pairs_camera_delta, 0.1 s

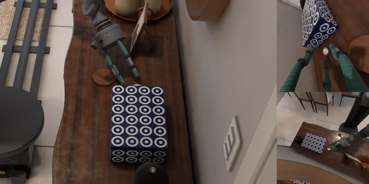R -26 -59 1723, 48 88 -2, -88 48 3, 64. Camera 2050, 8 -68 -73

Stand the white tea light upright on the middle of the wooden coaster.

position x=+3 y=+0 z=+0 rotation rx=-0.1 ry=-0.9 rz=-1.0
